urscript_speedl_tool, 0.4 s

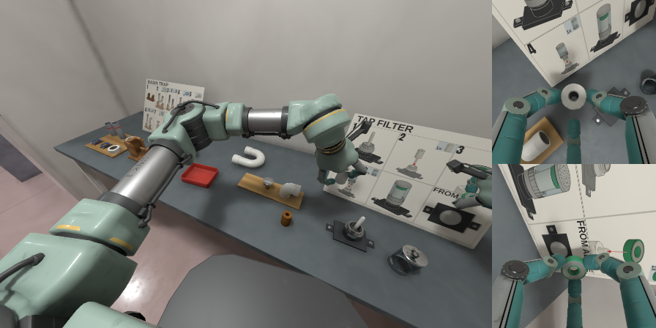R 566 330 258, 42 79 45, 85 -51 10, 27, tips 0 -21 146, 17 12 146, -20 13 146. L 275 325 346, 56 80 23, 70 -30 -65, 37, tips 0 23 147, 19 -12 147, -29 -17 147. Base. Head 15 40. Camera 501, 0 64 76, 100 0 0

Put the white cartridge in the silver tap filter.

speedl(in_tool([0.000, 0.000, 0.000, 0.00, 0.00, 0.00]), a=5) # right
rq_move(234) # right
set_thumb([0.000, 0.000, 0.000]) # right
set_index([0.000, 0.000, 0.000]) # right
set_middle([0.000, 0.000, 0.000]) # right
speedl(in_tool([-0.103, 0.147, 0.004, -0.12, -0.05, 0.16]), a=5) # left
rq_move(214) # left
set_thumb([0.000, 0.000, 0.000]) # left
set_index([0.000, 0.000, 0.000]) # left
set_middle([0.000, 0.000, 0.000]) # left
set_base([0.000, 0.000, 0.000])
set_head([0.00, 0.00])
